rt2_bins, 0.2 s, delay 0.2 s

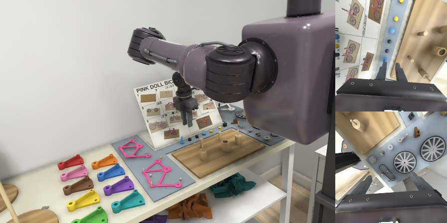R 360 -294 944, -1 1 -100, 84 -55 -1, 110. L 528 41 910, 0 0 -100, -99 -13 0, 24. Base. Camera -305 587 1376, 81 -44 -37, -52 -84 -13

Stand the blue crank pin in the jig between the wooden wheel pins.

0 128 128 128 128 128 128 0 129 130 114 128 128 128 200 128 128 128
